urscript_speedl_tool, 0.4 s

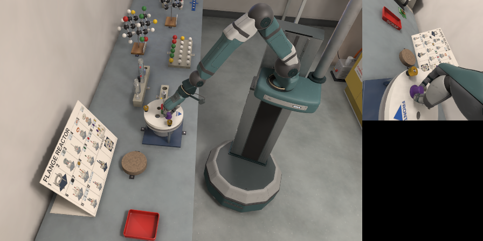R -6 1001 937, -17 96 20, -84 -4 -54, 8, tips 15 32 124, 15 63 126, 7 45 63. Base. Camera 1173, 4 74 67, 100 -5 0

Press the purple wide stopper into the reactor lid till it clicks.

speedl(in_tool([-0.008, 0.001, -0.029, 0.00, 0.00, 0.00]), a=5)
rq_move(225)
set_thumb([-0.003, -0.030, 0.005])
set_index([-0.005, 0.035, 0.008])
set_middle([0.000, 0.000, 0.000])
set_base([0.000, 0.000, 0.000])
